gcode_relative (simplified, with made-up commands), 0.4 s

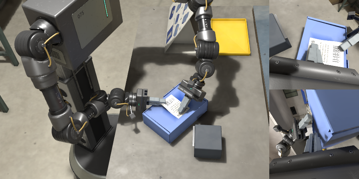R 413 25 89, 87 48 -14, -12 -7 -99, 3. L 507 25 91, -17 -69 -71, -97 25 0, 0. Base. Camera 933 -772 1259, -43 51 -75, 83 55 -11

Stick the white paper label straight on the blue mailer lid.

T1 G91 G1 X-0.2 Y0.0 Z4.6 A0.0 B0.0 C0.0 S13.2
T2 G91 G1 X-0.1 Y-0.1 Z-0.5
